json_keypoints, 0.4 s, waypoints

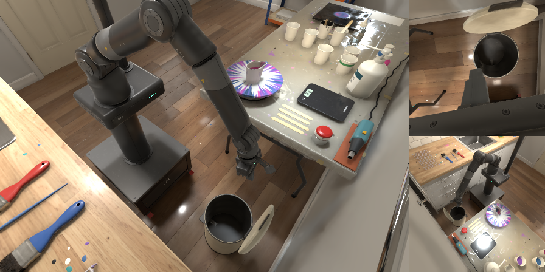R 719 104 705, 24 4 -97, 13 -99 -1, 0. Camera 827 -291 1457, -40 46 -80, 77 64 -1
{"arm": {"points": [690.3, 99.9, 821.1, 718.1, 114.4, 704.8, 720.7, 94.5, 704.7]}}

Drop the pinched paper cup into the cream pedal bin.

{"arm": {"points": [618.1, 166.0, 898.8, 623.4, 202.2, 780.6, 649.2, 148.0, 780.5]}}
